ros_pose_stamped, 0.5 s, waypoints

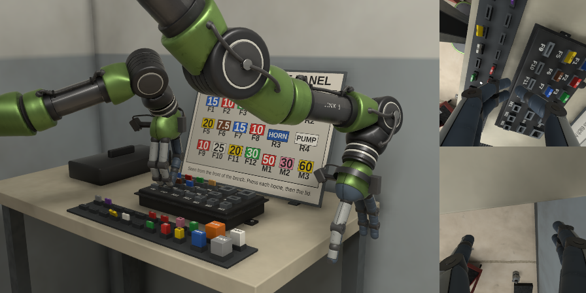R 568 -399 5, 0 0 -100, 100 0 0, 126, tips 0 -75 146, 12 74 147, -12 74 147. L 457 -31 86, -3 -2 -100, 96 29 -4, 7, tips 0 12 145, 12 -12 147, -12 -11 147. Base. Camera -225 -773 376, 73 64 -22, 66 -75 -1
right_pose: {position: {x: 0.5684, y: -0.3995, z: 0.0052}, orientation: {x: -0.707, y: -0.707, z: 0.000, w: 0.001}}
right_gripper: {position: 0.1261}
right_thumb: {thumb_x: 0.0000, thumb_y: -0.0748, thumb_z: 0.1456}
right_index: {index_x: 0.0115, index_y: 0.0736, index_z: 0.1467}
right_middle: {middle_x: -0.0115, middle_y: 0.0736, middle_z: 0.1467}
left_pose: {position: {x: 0.4570, y: -0.0313, z: 0.0861}, orientation: {x: -0.596, y: -0.803, z: 0.019, w: 0.005}}
left_gripper: {position: 0.0068}
left_thumb: {thumb_x: 0.0000, thumb_y: 0.0124, thumb_z: 0.1453}
left_index: {index_x: 0.0115, index_y: -0.0116, index_z: 0.1466}
left_middle: {middle_x: -0.0115, middle_y: -0.0114, middle_z: 0.1468}
base: {forward: 0.0000, left: 0.0000, turn_left: 0.000}

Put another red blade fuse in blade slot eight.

right_pose: {position: {x: 0.5686, y: -0.3995, z: 0.0049}, orientation: {x: -0.707, y: -0.707, z: 0.001, w: 0.001}}
left_pose: {position: {x: 0.4090, y: -0.0381, z: 0.0554}, orientation: {x: -0.425, y: -0.903, z: 0.050, w: 0.020}}
left_thumb: {thumb_x: 0.0000, thumb_y: 0.0127, thumb_z: 0.1454}
left_index: {index_x: 0.0115, index_y: -0.0128, index_z: 0.1467}
left_middle: {middle_x: -0.0115, middle_y: -0.0117, middle_z: 0.1470}
base: {forward: 0.0007, left: 0.0003, turn_left: 0.000}
